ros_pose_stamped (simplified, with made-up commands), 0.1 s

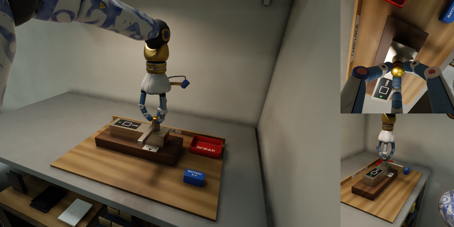R 567 -51 147, 0 0 -100, -96 28 0, 20, tips 0 -17 146, 16 10 147, -16 8 147. Camera 56 -186 411, 89 15 -43, 19 -98 4
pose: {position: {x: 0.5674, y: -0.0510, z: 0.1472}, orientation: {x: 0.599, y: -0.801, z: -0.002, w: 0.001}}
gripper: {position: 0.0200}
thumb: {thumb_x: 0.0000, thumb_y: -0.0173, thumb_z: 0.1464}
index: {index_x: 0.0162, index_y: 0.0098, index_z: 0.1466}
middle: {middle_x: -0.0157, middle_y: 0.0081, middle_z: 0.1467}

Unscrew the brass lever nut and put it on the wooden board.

pose: {position: {x: 0.5675, y: -0.0518, z: 0.1481}, orientation: {x: 0.753, y: -0.659, z: 0.000, w: -0.001}}
gripper: {position: 0.0050}
thumb: {thumb_x: 0.0000, thumb_y: -0.0088, thumb_z: 0.1425}
index: {index_x: 0.0046, index_y: 0.0024, index_z: 0.1402}
middle: {middle_x: -0.0037, middle_y: 0.0025, middle_z: 0.1407}
